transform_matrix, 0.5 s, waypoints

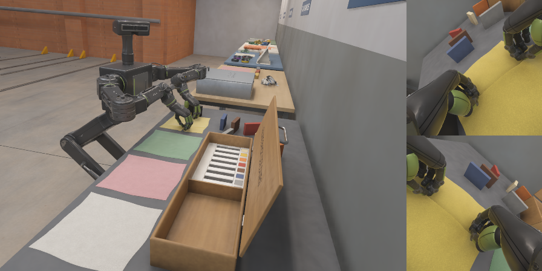R 395 -85 814, 0 8 -100, 96 27 2, 0, tips 17 49 117, 21 58 123, 4 67 124, -13 64 122, -28 66 110. L 380 68 814, 1 -8 -100, -100 8 -1, 0, tips 16 -48 118, 21 -57 123, 4 -66 124, -12 -63 122, -28 -66 109. Base. Camera 898 -1363 1357, -27 88 -39, 95 32 7
right matrix: -0.268 0.963 -0.002 0.395 0.960 0.268 0.083 -0.085 0.080 0.020 -0.997 0.814; gripper: 0.000; thumb: 0.017 0.049 0.117; index: 0.021 0.058 0.123; middle: 0.004 0.067 0.124; ring: -0.013 0.064 0.122; little: -0.028 0.066 0.110
left matrix: -0.077 -0.997 0.007 0.380 -0.994 0.076 -0.084 0.068 0.083 -0.013 -0.996 0.814; gripper: 0.000; thumb: 0.016 -0.048 0.118; index: 0.021 -0.057 0.123; middle: 0.004 -0.066 0.124; ring: -0.012 -0.063 0.122; little: -0.028 -0.066 0.109
base: 0.000 0.000 0.000

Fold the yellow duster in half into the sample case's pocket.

right matrix: -0.266 0.964 -0.012 0.393 0.960 0.267 0.080 -0.086 0.080 0.010 -0.997 0.809; thumb: 0.017 0.049 0.120; index: 0.020 0.054 0.123; middle: 0.004 0.061 0.124; ring: -0.013 0.060 0.122; little: -0.028 0.062 0.110
left matrix: -0.077 -0.997 0.000 0.378 -0.994 0.076 -0.083 0.067 0.083 -0.007 -0.997 0.809; thumb: 0.017 -0.048 0.119; index: 0.020 -0.053 0.122; middle: 0.004 -0.060 0.123; ring: -0.012 -0.060 0.122; little: -0.028 -0.060 0.109
